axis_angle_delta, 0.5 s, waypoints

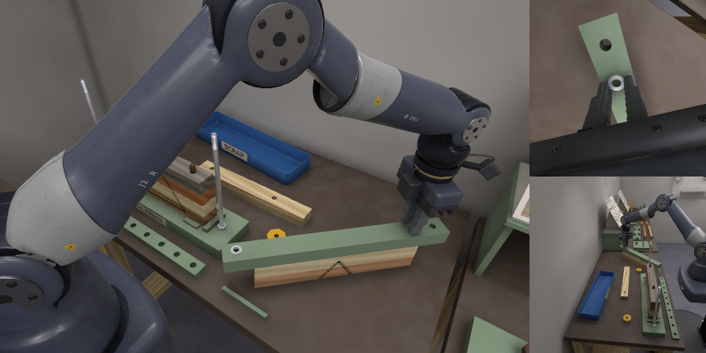R 548 -338 905, 0 -1 -100, -70 -72 0, 18. Base. Camera 26 -363 1363, 64 45 -62, 58 -81 2

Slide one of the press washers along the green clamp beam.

position: 0.0 0.0 -0.3; rotation: 0.84 0.49 0.21 0.1; gripper: 3.0
base: 0.0 0.0 0.0
